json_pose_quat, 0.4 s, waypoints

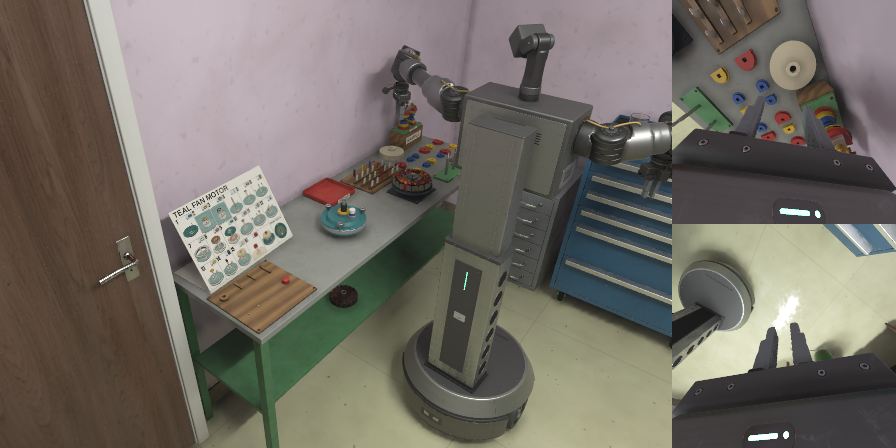R 448 -367 185, 0 1 -100, 73 -68 0, 19. L 429 738 211, 0 -1 -100, 62 78 -1, 52. Base. Camera -1528 -576 1121, 63 55 -55, 66 -75 0
{"right": {"position": [0.448, -0.367, 0.185], "rotation": [0.003, -0.917, -0.398, 0.000], "gripper": 0.019}, "left": {"position": [0.429, 0.738, 0.211], "rotation": [0.001, 0.330, 0.944, -0.004], "gripper": 0.052}, "base": [0.000, 0.000, 0.000]}

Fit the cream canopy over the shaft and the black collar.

{"right": {"position": [0.448, -0.367, 0.184], "rotation": [-0.001, -0.919, -0.394, -0.001]}, "left": {"position": [0.429, 0.769, 0.135], "rotation": [-0.001, 0.321, 0.947, 0.001]}, "base": [0.000, 0.000, 0.001]}
